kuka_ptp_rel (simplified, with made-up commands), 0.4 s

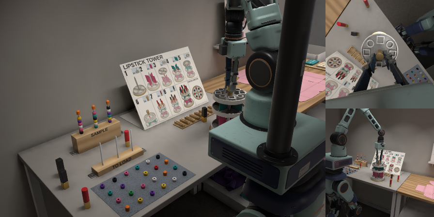R joints 7 23 -35 121 19 42 62, 344 -244 949, -1 1 -100, -89 45 1, 28. Torso joints 372. Base. Camera -368 711 1408, 69 -58 -43, -65 -76 -3

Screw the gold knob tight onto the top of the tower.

PTP_REL {A1 -2.42, A2 0.79, A3 -3.18, A4 0.00, A5 2.40, A6 0.51, A7 12.55}
GRIP(0.6)
